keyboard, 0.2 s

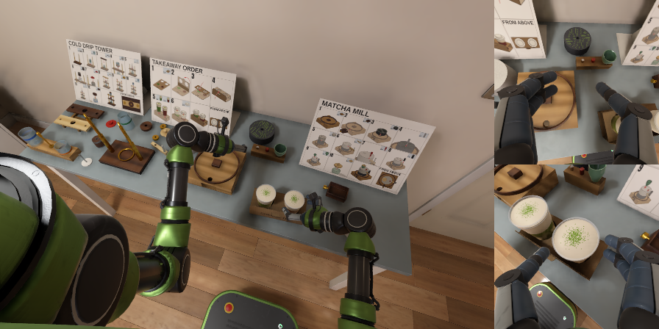R 181 794 360, -29 67 68, 92 0 39, 82, tips 0 -50 145, 12 49 147, -12 48 146. L -49 682 551, 32 72 61, 90 -3 -44, 57, tips 0 38 145, 12 -37 147, -12 -36 147. Base. Camera 910, 0 83 56, 100 0 0

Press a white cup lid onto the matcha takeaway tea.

R> d27 r19 s7 k4 e5 x19 L> a45 f13 k6 q10
